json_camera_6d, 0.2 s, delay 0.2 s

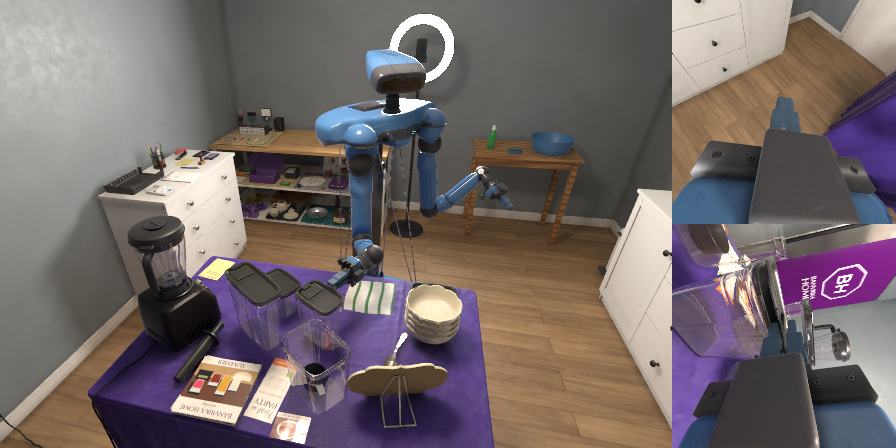R -12 211 1295, -70 42 -58, -6 -84 -54, 11. L 850 -85 1836, 44 79 -43, -87 26 -41, 0. Base. Camera 1017, -2 -87 -50
{"right": {"position": [-0.012, 0.211, 1.295], "rotation": [0.713, 0.342, -0.612, -0.059, -0.841, -0.538], "gripper": 0.011}, "left": {"position": [0.850, -0.085, 1.836], "rotation": [0.213, -0.554, -0.805, -0.874, 0.260, -0.410], "gripper": 0.000}, "base": [0.000, 0.000, 0.000]}

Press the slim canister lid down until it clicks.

{"right": {"position": [-0.009, 0.209, 1.297], "rotation": [0.712, 0.342, -0.613, -0.058, -0.841, -0.538], "gripper": 0.011}, "left": {"position": [0.850, -0.085, 1.836], "rotation": [0.213, -0.554, -0.805, -0.874, 0.260, -0.410], "gripper": 0.000}, "base": [0.000, 0.000, 0.000]}
